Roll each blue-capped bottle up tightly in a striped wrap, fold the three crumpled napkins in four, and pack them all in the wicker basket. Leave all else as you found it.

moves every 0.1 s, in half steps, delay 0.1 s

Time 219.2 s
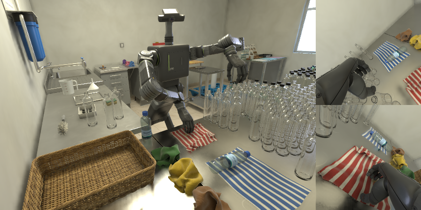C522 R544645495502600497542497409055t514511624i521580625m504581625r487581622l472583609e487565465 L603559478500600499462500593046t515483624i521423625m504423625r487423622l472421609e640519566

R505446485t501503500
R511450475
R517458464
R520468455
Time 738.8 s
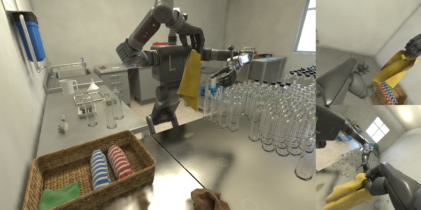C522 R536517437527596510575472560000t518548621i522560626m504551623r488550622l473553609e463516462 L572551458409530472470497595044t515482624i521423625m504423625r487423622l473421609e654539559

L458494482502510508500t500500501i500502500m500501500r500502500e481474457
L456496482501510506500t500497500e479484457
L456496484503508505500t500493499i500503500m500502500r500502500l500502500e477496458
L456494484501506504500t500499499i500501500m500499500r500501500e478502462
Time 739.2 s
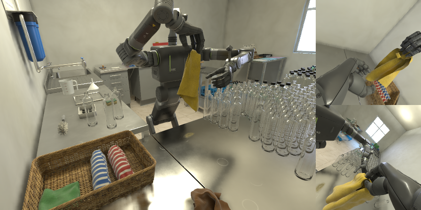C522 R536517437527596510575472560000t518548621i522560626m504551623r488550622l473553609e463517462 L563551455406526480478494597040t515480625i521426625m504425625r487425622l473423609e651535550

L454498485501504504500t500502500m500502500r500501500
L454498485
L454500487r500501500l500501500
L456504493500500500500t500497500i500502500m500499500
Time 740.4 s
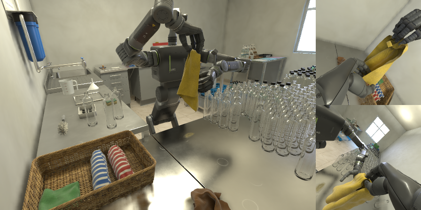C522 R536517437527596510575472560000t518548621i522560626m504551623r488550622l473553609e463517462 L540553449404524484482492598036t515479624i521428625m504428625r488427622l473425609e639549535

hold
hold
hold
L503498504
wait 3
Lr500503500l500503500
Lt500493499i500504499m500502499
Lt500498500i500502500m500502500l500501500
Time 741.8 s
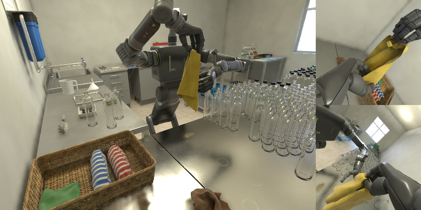C522 R536517437527596510575472560000t518548621i522560626m504551623r488550622l473553609e463517462 L541553449404524484482492598026t515472624i521432625m504430625r488430622l473428609e639549535

Lt499505501i500497501m500499500
Lt500495500i500502500m500501500r500502500
Lt500505501i500499500m500501500
Lt500501501i500503500m500504500r500503500l500503500
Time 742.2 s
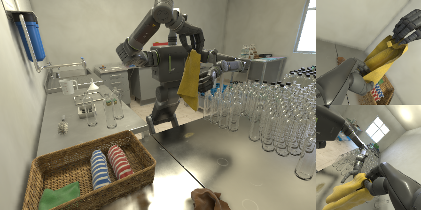C522 R536517437527596510575472560000t518548621i522560626m504551623r488550622l473553609e463517462 L541553449404524484482492598021t515469624i521434625m504431625r488432622l473430609e639549535

Lt500501500i500501500m500499500
Lt501492498i500504499m500501500
Lt500499500i500499500m500499500
Lt500494499i500503500m500503500r500503500l500503500
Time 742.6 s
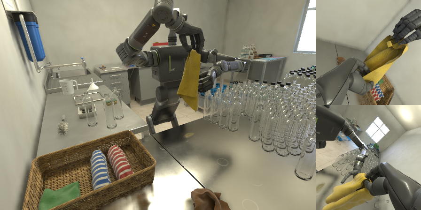C522 R536517437527596510575472560000t518548621i522560626m504551623r488550622l473553609e463517462 L541553449404524484482492598017t516467623i521436625m504433625r488435622l473433609e639549535

Lt499503501i500500501m500501500r500502500
Lt499501501i500502501m500504501r500502500l500502500
Lt500497500i500502500m500501500
Lt501485495i500508497m500504498
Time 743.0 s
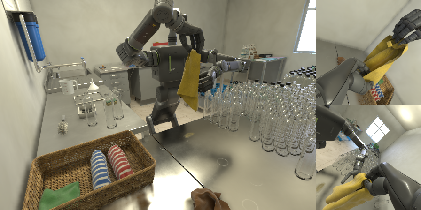C522 R536517437527596510575472560000t518548621i522560626m504551623r488550622l473553609e463517462 L541553449404524484482492598017t515468624i521437626m504436626r488437622l472436609e639549535

Lt500499500i500502500m500501500
Lt500498499i500503499m500502500r500505500l500504500
Lt499507503i500498501m500500501r500502500l500502500
Lt500503501r500503500l500503500
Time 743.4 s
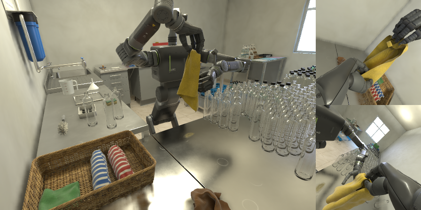C522 R536517437527596510575472560000t518548621i522560626m504551623r488550622l473553609e463517462 L541553449404524484482492598007t515462623i521442624m504438625r488440622l472438609e639549535

Lt501494498i500504499m500502499r500503500l500503500
Lt500501500i500500501m500502500r500499500l500499500
Lt500498500i500501500m500501500r500502500l500502500
Lt501493498i500503499m500502500
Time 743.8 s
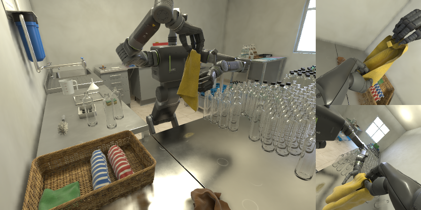C522 R536517437527596510575472560000t518548621i522560626m504551623r488550622l473553609e463517462 L541553449404524484482492598006t515462623i521442625m504439625r488441622l472439609e639549535

Lt500501501i500501500m500504500r500501500l500501500
Lt500497499i500503499m500501499r500503500l500503500
Lt501490496i499507498m500503499r500503500
Lt502479491i499512496m500505498r500504500l500503500
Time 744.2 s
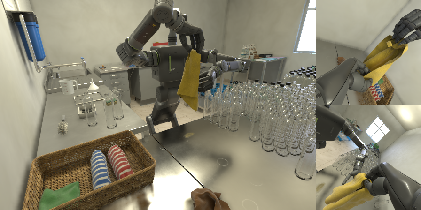C522 R536517437527596510575472560000t518548621i522560626m504551623r488550622l473553609e463517462 L541553449404524484482492598001t516459623i521445624m504442624r488444622l472442609e639549535

Lt503477489i499513495m500506498
Li499514494m500505498l500501500
Lt504480490i499515494r500501500l500502500
Lt504480490m500505498r500501500
hold
Lt504480489i499516493m501506498r500501500l501501500
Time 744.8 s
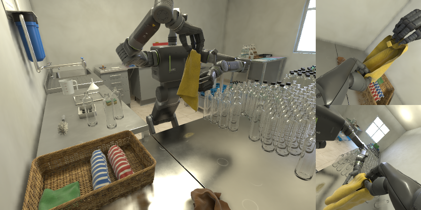C522 R536517437527596510575472560000t518548621i522560626m504551623r488550622l473553609e463517462 L541553449404524484482492598000t515453621i520445625m503445623r488448622l472446609e639549535

Lt504479489r500501500
hold
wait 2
R499500504498502502500 L509496506499500496500
R496502503499506504500 L520492510498500490500
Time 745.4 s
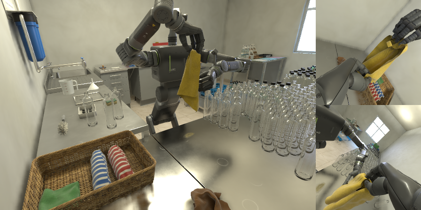C522 R536517437527596510575472560000t518548621i522560626m504551623r488550622l473553609e463517462 L541553449404524484482492598000t514453621i518445625m504445624r488449622l473447609e639549535

R495504503499512506500 L531484514497502484500e521440514
R494506501499518506500 L538480519498502478500
R492510502499522506500 L545472520499502474500
R492514502500524508500 L547468519502500469500
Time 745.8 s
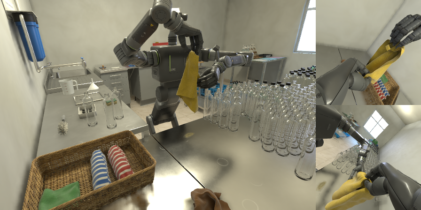C522 R535519436524597507582476553000t518548621i522560626m504551623r488550622l473553609e460517463 L547551452408535484482496598000t514453621i518445625m504445624r488449622l473447609e643540538

R492516500500524508500 L544458516504500469500
R494518499502524508500e471502508 L540452514508498468500
R496520501504522507500e475500507 L535448511510496469500
R496518501506522509500 L532444508512496469500
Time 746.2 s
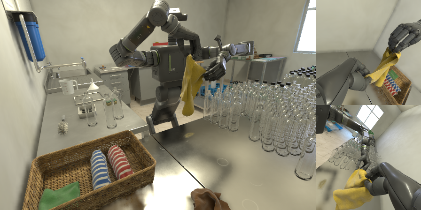C522 R533523435519598504590481538000t518548621i522560626m504551623r488550622l473553609e454518464 L556543454417554485480496598000t514453621i518445625m504445624r488449622l473447609e645523543

R496518501506520509500 L526442505512496471500
R498520500508520509500 L521438504514496471500
R498522500509522506500 L515438503515494473500i502517493e468432492
R500522502509524506500 L509438502515492473500e459428490
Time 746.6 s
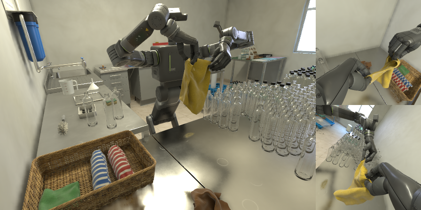C522 R532527435514599507596485524000t518548621i522560626m504551623r488550622l473553609e450518465 L562533455431571489475492597000t514453621i518444625m504445624r488449622l473447609e642510544

R507522507509524506500 L504438501515490473500l500501500
R517524513509524504500 L498438502515490474500r500501500
R528526517511526504500 L498438502516488476500
R535528520513526504500 L498440502518484476500m500505498
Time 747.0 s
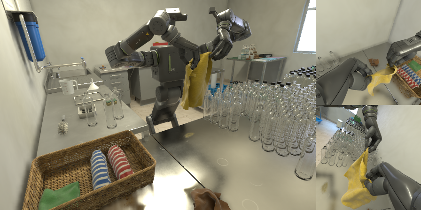C522 R534532436512599512599487506000t518548621i522560626m504551623r488550622l473553609e448520466 L563521455445583493467486593000t517452621i524445625m504446624r488449622l473448609e634497541

R537526519513528505500 L498446502516482480500
R530524516513528505500 L498454502515482485500
R516518511511530504500t500511495i498484494m501500500r500503500l500502500e493494504 L503464504514482491500
R503516504511530502500t498498501i499492497m500504501r500506500l500505500 L506472507513480495500
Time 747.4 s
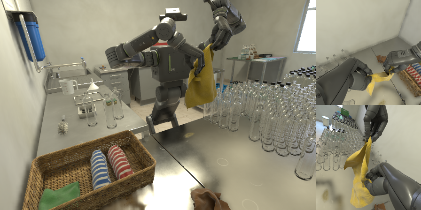C522 R541538439511598519599491486000t518548621i522560626m504551623r488550622l473553609e448521466 L563512455457590497454481587000t517452621i524445626m504447624r488450622l473448609e622487538

R490510500510530500500t497483504i500503499m500512502r500509499l500509500 L512480508510478500500
R483510497510530498500t497487504i500499499m500506502r500506500l500506500 L514486507509478502500
R481512496510530498500t498483502i500507500m500509501r500509500l500509500 L514490507507480503500e487486505
R481512496510530498500t500495500i500502500m500502500r500504500l500504500 L510492508505484503500
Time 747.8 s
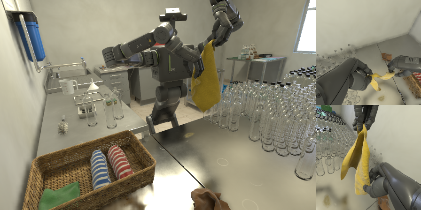C522 R538540439516596523593493465011t515534624i521560625m504560625r488559621l473561609e443521468 L565508456457590498442474577000t517452621i525445626m504447624r488450622l473448609e617483538

R479512496510530498500t500493500i500507500m500507500r500508500l500508500 L507494507504486501500
R477512497508530498500t500499500i500502500m500502500r500503500l500502500 L507494505502488502500
R477514497508530498500t500494500i500507500m500506500r500507500l500507500 L507496505502488502500
R477514497507532496500t500498500i500502500m500502500r500502500l500502500 L507496507503490504500
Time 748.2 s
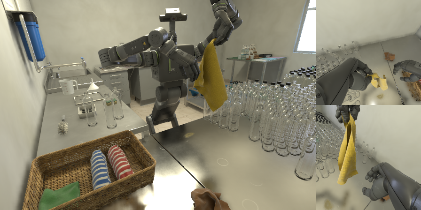C522 R534544437522594525584495446024t515528624i521566625m504566625r488566621l473568609e437523471 L566508456456590496435472571000t517452621i525445626m504447624r488450622l473448609e615481538

R477514497509532494500t500493500i500507500m500507500r500507500l500507500 L507496507503490504500
R477514497509530494500t500498500i500502500m500502500r500502500l500502500e464504524 L505496505501490504500
R479516498509530494500t500493500i500506500m500506500r500507500l500507500 L505496505500490502500
R482514500509528492500t500498500i500502500m500502500r500502500l500502500 L505496505500492502500
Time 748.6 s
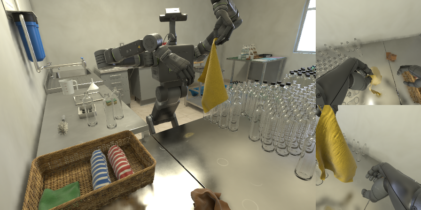C522 R530547436531591525570496429034t515522624i521572625m504572625r487572621l473574609e430524475 L567507456454589494431469566000t517452621i525445626m504447624r488450622l473448609e615481539

R486516503510528490500t500494500i500505500m500506500r500505500l500505500 L505496505500490502500
R493516504512526487500m500504500 L505498505503490504500
R497516507513526485500i500503500 L503498505502490502500
R499516506513524483500 L505498505502490502500
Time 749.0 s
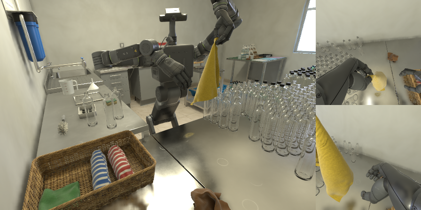C522 R527550436543587525555497416046t515517624i521577625m504578625r487577621l473579609e425526478 L568507457453588492427467560000t516452621i525445626m504447624r488450622l473448609e615480539

R500516508511524484500 L503498505500490502500
R500514508511522482500 L503498505500490502500
R502512508510522480500 L503498505500492502500
R504512507512522479500 L505498505500492502500
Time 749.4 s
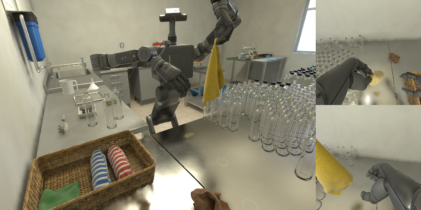C522 R528553437558578524540498408047t515516624i521577625m504578625r487578621l473580609e421529482 L568507457453588489424466555000t516452621i525445626m504447624r488450622l473448609e615480539

R508512509512520477500 L505498505500492502500
R510512510510520478500 L505498505500492500500
R510512510508518478500 L503498504500494500500
R508510511508514480500 L501498504500496500500i495517493
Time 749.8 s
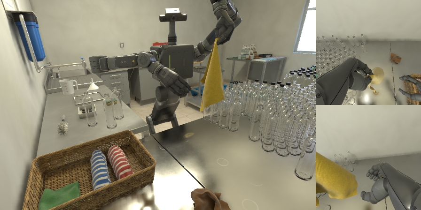C522 R530556438572567520526500403047t515516624i521577625m504578625r487578621l473580609e418531485 L569507457453587487421465551000t516452621i525445626m504447624r488450622l473448609e615479540

R508508511507510484500 L501498504500496502500
R508504509504508489500
R506500507503504493500 Lt504480490i499518492
R503498504
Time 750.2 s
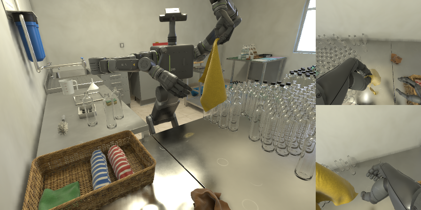C522 R531557439580558517520502402047t515516624i521577625m504578625r487578621l473580609e416533486 L569507457453587486420465549000t514452621i520444626m504447623r488450622l473448609e614479540

Lm501505498l500501500
Li496518492r500501500
hold
hold
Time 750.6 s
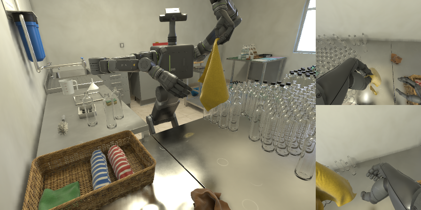C522 R531557439580557517519502402047t515516624i521577625m504578625r487578621l473580609e416533486 L569507457453587486420464549000t515452621i521444626m504447624r488450622l473449609e614479540

Lt504480489i500519492
R505496503
hold
hold
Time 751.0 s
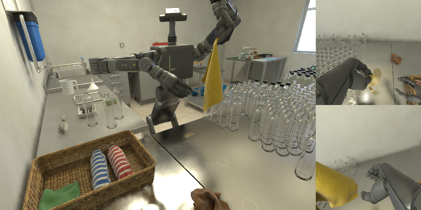C522 R532557439580557517520502402047t515516624i521577625m504578625r487578621l473580609e416533486 L569507457453587486420464549000t515452621i522445626m504447624r488451622l473449609e614479540

hold
hold
hold
hold
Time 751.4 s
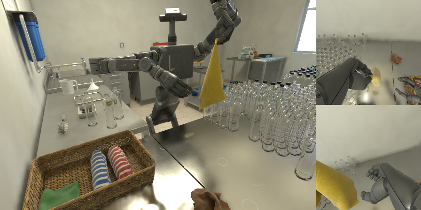C522 R532557439580557517520502402047t515516624i521577625m504578625r487578621l473580609e416533486 L569507457453587486420464549000t515452621i522445626m504447624r488451622l473449609e614479540

hold
hold
hold
hold
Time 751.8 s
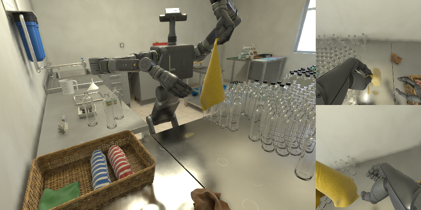C522 R532557439580557517520502402047t515516624i521577625m504578625r487578621l473580609e416533486 L569507457453587486420464549000t515452621i522445626m504447624r488451622l473449609e614479540

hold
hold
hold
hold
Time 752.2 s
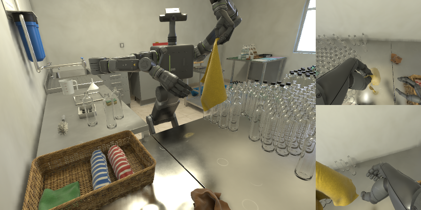C522 R532557439580557517520502402047t515516624i521577625m504578625r487578621l473580609e416533486 L569507457453587486420464549000t515452621i522445626m504447624r488451622l473449609e614479540

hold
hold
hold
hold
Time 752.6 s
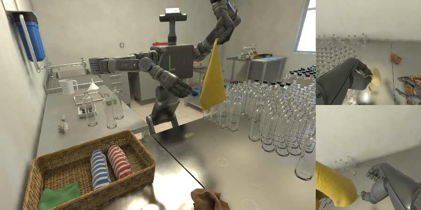C522 R532557439580557517520502402047t515516624i521577625m504578625r487578621l473580609e416533486 L569507457453587486420464549000t515452621i522445626m504447624r488451622l473449609e614479540

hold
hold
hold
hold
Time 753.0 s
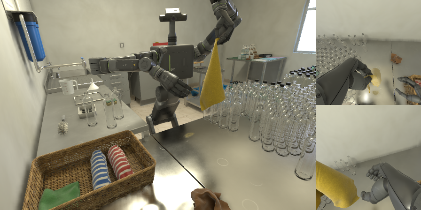C522 R532557439580557517520502402047t515516624i521577625m504578625r487578621l473580609e416533486 L569507457453587486420464549000t515452621i522445626m504447624r488451622l473449609e614479540

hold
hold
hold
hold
